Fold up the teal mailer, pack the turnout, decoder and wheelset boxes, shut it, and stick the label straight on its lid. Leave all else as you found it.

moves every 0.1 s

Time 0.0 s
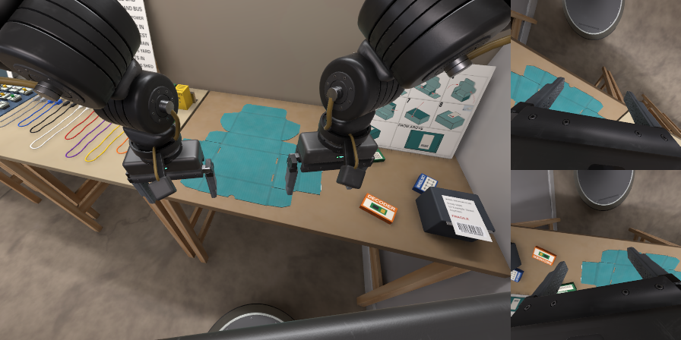C550 R531587311500600500401500489110e585484307 L463591309500600500401500489110e405499304

hold
R500497500 L500497500
R500490500e500491500 L500490500e500490500
R500481500e500481500 L500481500e500481500
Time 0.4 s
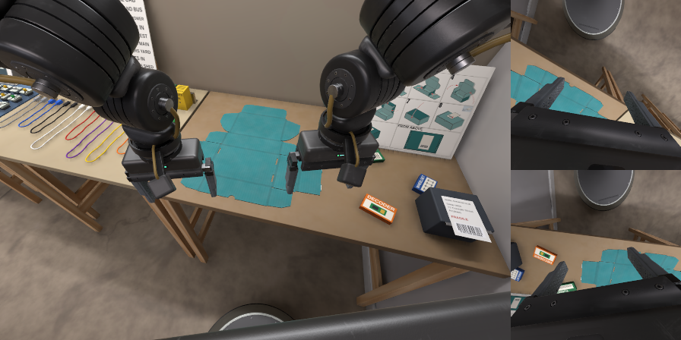C550 R531586311500600500401500489110e585485306 L463590309500600500401500489110e405500303

R500475499e500475500 L500475500e500475500
R500474499e500475499 L500474499e500475499
R500478500e500477500 L500477499e500478500
R500485500e499483502 L500485500e500483502
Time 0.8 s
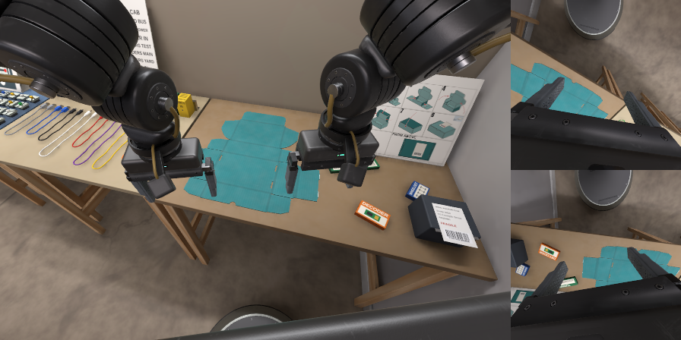C550 R531586312500600500401500489110e585484307 L463590309500600500401500489110e405499304

R500494500
hold
L500500500
hold
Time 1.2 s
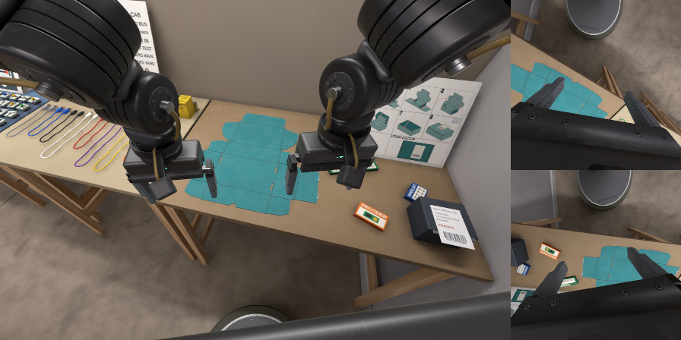C550 R531587311500600500401500489110e585484307 L463591309500600500401500489110e405499304

hold
hold
B500500503
B499500510
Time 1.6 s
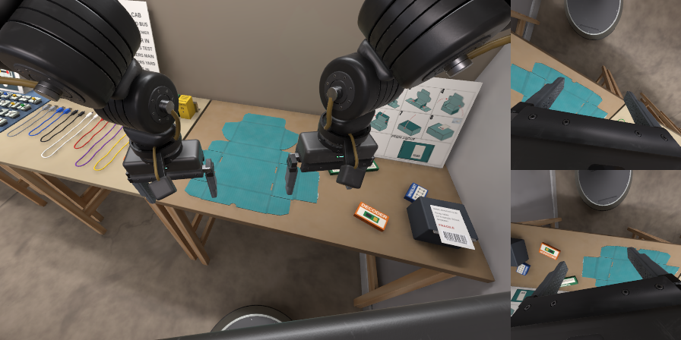C550 R531587311500600500401500489110e585484307 L463591309500600500401500489110e405499304

B499500521
B498500530
L498499499 B498500539
B497500547
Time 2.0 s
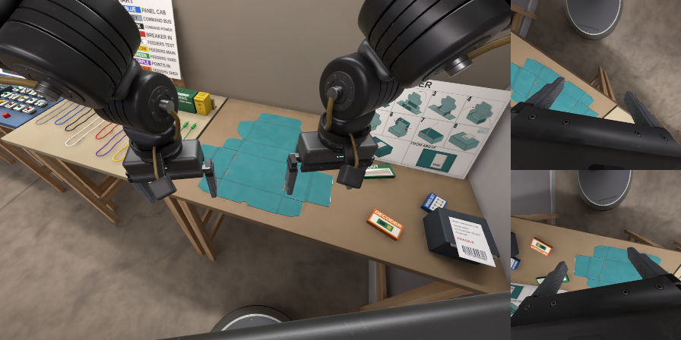C550 R531587311500600500401500489110e586484306 L463591309500600500401500489110e407499305

B497500555
R499500500 L499500499 B496500562
L499500499 B496500568
B496500573
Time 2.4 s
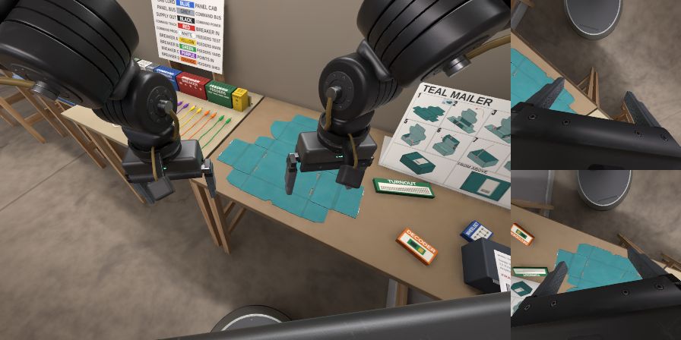C550 R530587311500600500401500489110e587484305 L463591309500600500401500489110e407499306

B495500579
R499499500 L499500500 B495500582
B495500586
B495500587
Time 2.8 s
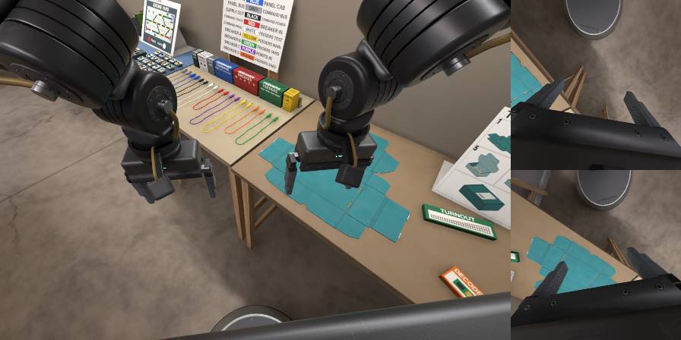C550 R530587311500600500401500489110e587484305 L463591309500600500401500489110e407499307

B494500586
B494500586
B495500585
B495500582
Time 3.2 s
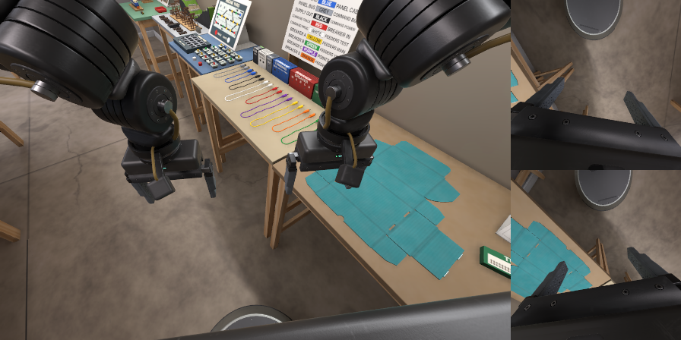C550 R530587312500600500401500489110e587484305 L463591309500600500401500489110e407499307

B495500579
B495500575
B496500569
B496500563
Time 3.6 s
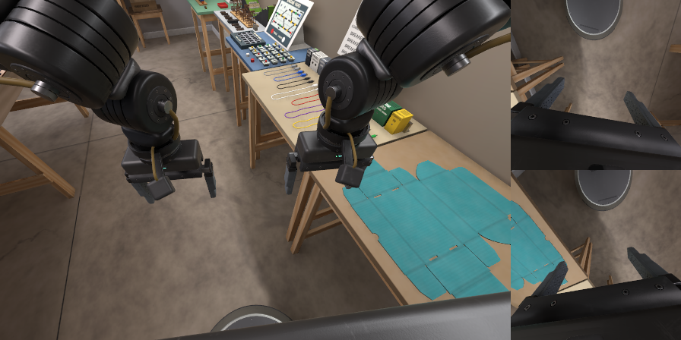C550 R530587312500600500401500489110e587484305 L463591309500600500401500489110e407499306

B497500555
B497500548
L501500500 B498500539
R501500500 L501500500 B498500529
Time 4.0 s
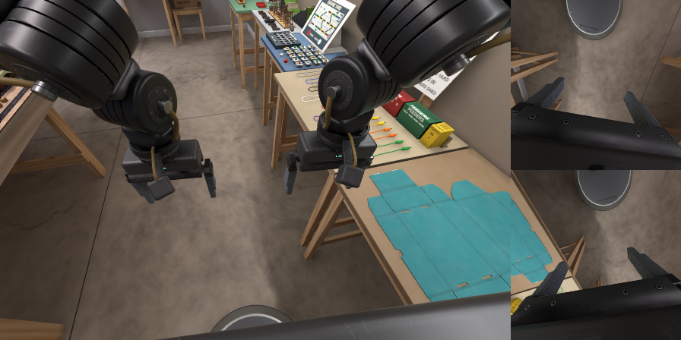C550 R530587312500600500401500489110e585484307 L463591309500600500401500489110e405499304

R502500499 B499500521
B499500511
L502500500 B502500503
B510500499
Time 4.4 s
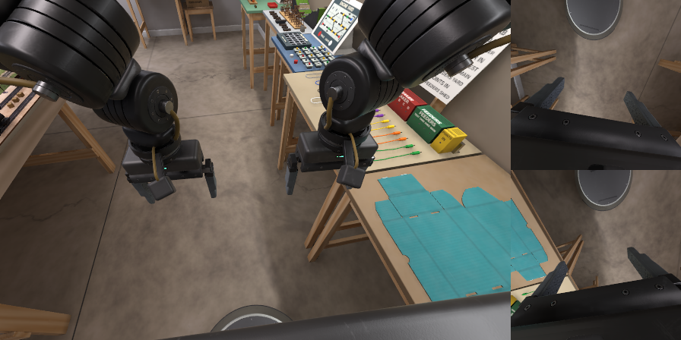C550 R531587311500600500401500489110e585484307 L463591309500600500401500489110e405499304

L501500501 B522500499
B534500498
B545500497
B554500497
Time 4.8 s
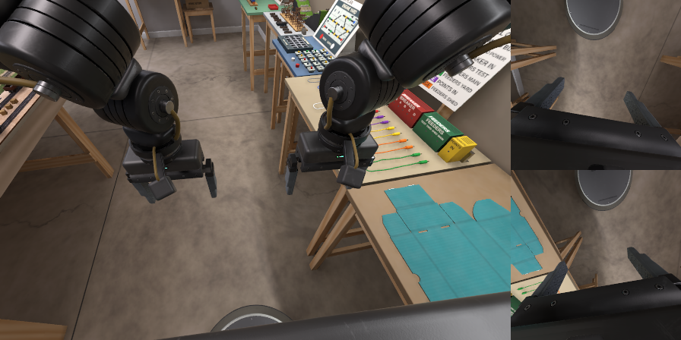C550 R531587311500600500401500489110e585484305 L463591309500600500401500489110e406499301

B561500497
B567499497
B570499498
B569500500
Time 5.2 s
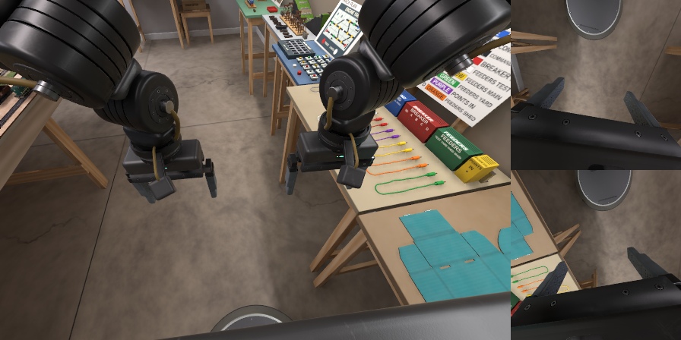C550 R531587311500600500401500489110e585484303 L463591309500600500401500489110e405499300

B568500501
B564500500
B557500499
B549500499
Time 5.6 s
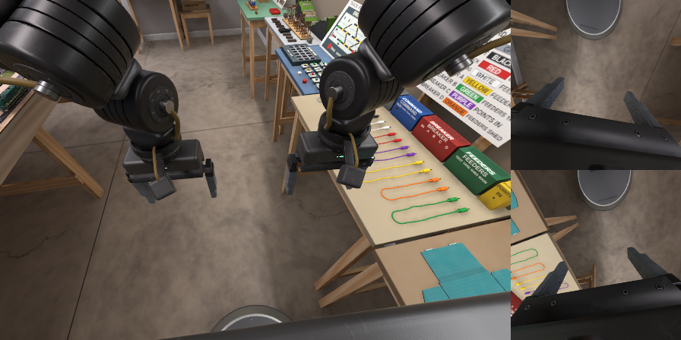C550 R531587311500600500401500489110e585483304 L463591309500600500401500489110e406499300

B539500499
B529500500
B516500500
R500499497
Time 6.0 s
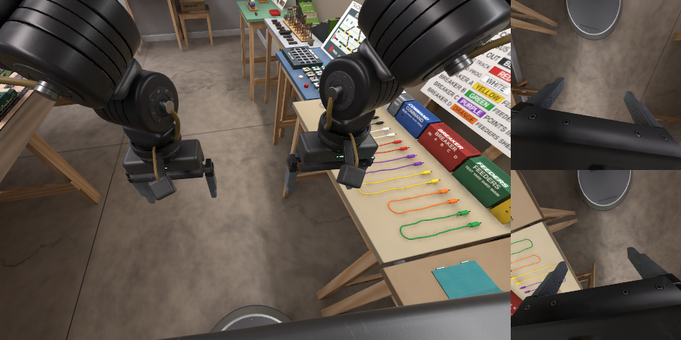C550 R531587311500600499401500489110e585483306 L463591309500600499401500489110e405499302

hold
hold
hold
hold
